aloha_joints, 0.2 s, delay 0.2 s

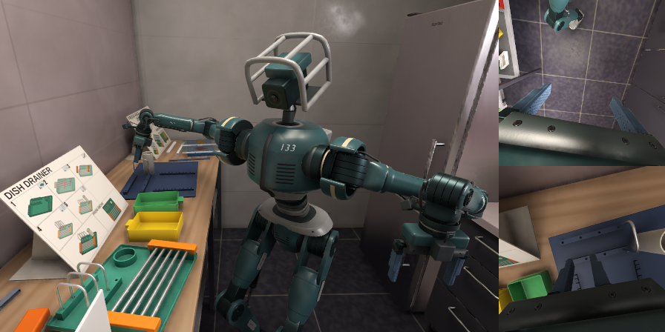R joints 101 126 -85 94 -99 87 13, 165 -712 159, 20 -21 -96, -72 -69 0, 30. L joints 113 120 -90 133 -84 112 -131, 197 460 172, 0 0 -100, -57 82 0, 110. Torso joints 363. Base. Camera 818 452 604, -74 -57 -35, -62 79 3
[1.969, 2.094, -1.571, 2.317, -1.473, 1.959, -2.292, 1.00, 1.758, 2.193, -1.492, 1.633, -1.734, 1.518, 0.224, 0.27, 0.363, 0.000, 0.000, 0.000]

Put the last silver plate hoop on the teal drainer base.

[1.969, 2.095, -1.572, 2.317, -1.474, 1.958, -2.292, 1.00, 1.715, 2.133, -1.436, 1.241, -1.703, 1.559, -0.141, 0.27, 0.363, 0.000, 0.000, 0.000]
